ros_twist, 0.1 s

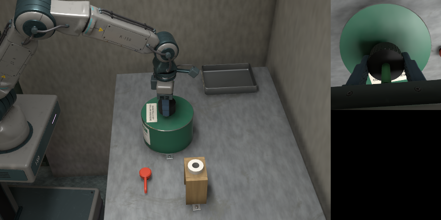R 596 62 142, 0 -1 -100, -1 -100 1, 54. Camera 686 -873 993, -7 73 -68, 100 7 -3

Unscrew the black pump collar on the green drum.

twist: {linear: {x: 0.001, y: 0.001, z: 0.000}, angular: {x: 0.04, y: 0.06, z: 2.00}}
gripper: {position: 0.044}
